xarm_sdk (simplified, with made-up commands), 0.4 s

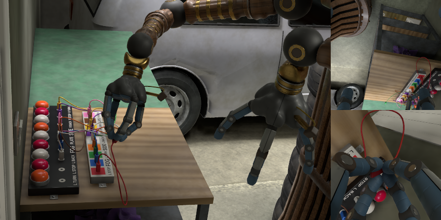R 694 6 177, 28 48 -83, 90 16 40, 8, tips 0 -20 178, 8 -3 178, -3 7 178, -21 1 178. L 394 368 322, 5 -20 -98, 53 83 -15, 195, tips 0 110 179, 110 0 179, 0 -110 179, -110 0 179. Base. Camera 891 1336 885, -23 -88 -42, -97 21 10
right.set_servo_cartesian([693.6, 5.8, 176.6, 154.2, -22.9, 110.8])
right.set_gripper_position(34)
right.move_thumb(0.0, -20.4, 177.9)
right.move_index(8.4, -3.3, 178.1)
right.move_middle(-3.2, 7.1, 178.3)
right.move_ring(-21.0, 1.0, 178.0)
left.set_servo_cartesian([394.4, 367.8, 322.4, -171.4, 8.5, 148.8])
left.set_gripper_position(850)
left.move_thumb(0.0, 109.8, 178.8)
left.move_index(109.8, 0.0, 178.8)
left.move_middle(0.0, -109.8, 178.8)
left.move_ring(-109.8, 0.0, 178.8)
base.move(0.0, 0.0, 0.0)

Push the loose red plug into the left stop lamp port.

right.set_servo_cartesian([609.2, -46.7, 172.4, 154.9, -23.0, 108.9])
right.set_gripper_position(33)
right.move_thumb(0.0, -20.8, 177.4)
right.move_index(8.1, 0.2, 177.5)
right.move_middle(0.0, 6.8, 177.7)
right.move_ring(-22.0, -0.7, 178.5)
left.set_servo_cartesian([394.4, 367.6, 322.1, -171.5, 8.4, 148.8])
